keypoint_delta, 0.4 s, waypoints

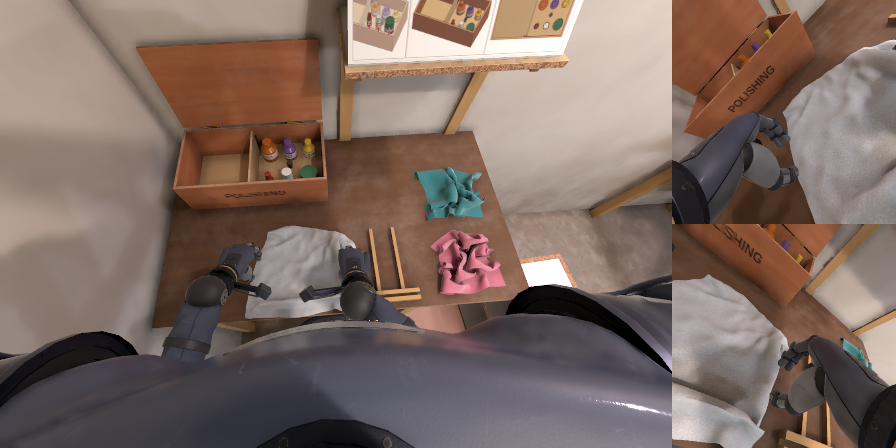R 27 730 191, 0 100 3, -2 -3 100, 38, tips 15 20 124, 23 74 125, 7 74 125, -10 40 66, -21 39 60. L -224 734 202, 0 100 3, -8 3 -100, 38, tips 15 -20 124, 23 -73 125, 6 -73 125, -10 -40 66, -21 -39 59. Base. Head -6 66. Camera 781, 0 91 41, 100 0 0

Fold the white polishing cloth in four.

R489533494498499495500499504t500500500i500500500m500500500l500500500 L506530501499500496502500505t500500500i500500500m500500500r500499500l500500500 B500500500
